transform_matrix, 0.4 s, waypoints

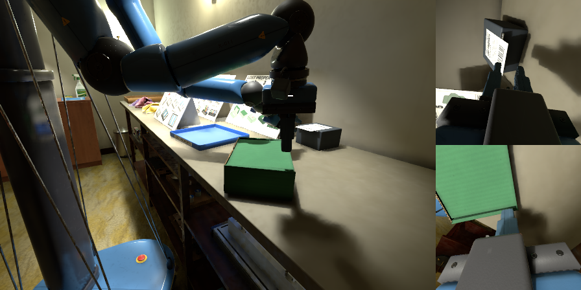R 588 -169 130, 9 9 -99, 97 -21 7, 0. L 709 162 96, 75 40 -52, -47 -24 -85, 26. Base. Camera 457 -604 272, -3 95 -32, 100 3 0
right matrix: 0.206 0.974 0.090 0.588 0.973 -0.214 0.086 -0.169 0.103 0.070 -0.992 0.130; gripper: 0.000
left matrix: 0.462 -0.467 0.754 0.709 -0.887 -0.238 0.396 0.162 -0.006 -0.852 -0.524 0.096; gripper: 0.026
base: 0.000 0.000 0.000

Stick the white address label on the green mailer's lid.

right matrix: 0.205 0.975 0.089 0.588 0.973 -0.213 0.086 -0.169 0.102 0.070 -0.992 0.130
left matrix: 0.455 -0.450 0.768 0.749 -0.891 -0.229 0.393 0.185 -0.001 -0.863 -0.505 0.083
